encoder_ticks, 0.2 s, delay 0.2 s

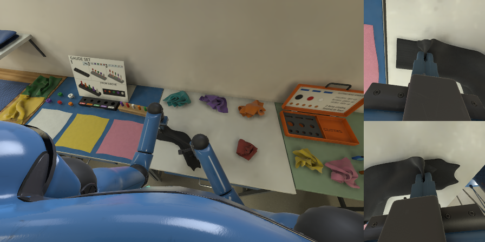R joints -36 -4 111 -4 -102 90, 370 -25 868, 12 0 -99, -81 -57 -10, 4. L joints 0 8 98 0 -98 0, 508 216 868, 12 0 -99, -1 -100 0, 4. Torso joints 733. Base. Head 10 58. Camera 98 12 1644, 52 9 -85, 17 -98 0
1640,2002,3312,2001,892,3070,4,2048,2136,3158,2048,929,2043,4,733,0,0,2048,2161,2708

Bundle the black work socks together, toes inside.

1621,2003,3245,2030,918,3097,6,2065,2129,3102,2047,942,2026,6,733,0,0,2048,2163,2708
